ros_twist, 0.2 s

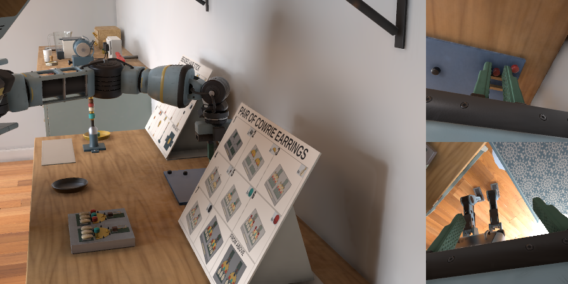R 290 -198 252, 0 0 -100, 0 -100 0, 110. L 573 556 24, 0 0 -100, 89 46 0, 19. Base. Camera 982 -1059 530, -24 94 -26, 97 25 -2

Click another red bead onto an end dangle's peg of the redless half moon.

right_twist: {linear: {x: 0.000, y: 0.000, z: 0.000}, angular: {x: 0.00, y: 0.00, z: 0.00}}
right_gripper: {position: 0.110}
left_twist: {linear: {x: 0.001, y: 0.002, z: 0.000}, angular: {x: 0.00, y: 0.00, z: 0.00}}
left_gripper: {position: 0.019}
cmd_vel: {linear: {x: 0.000, y: 0.000}, angular: {z: 0.00}}
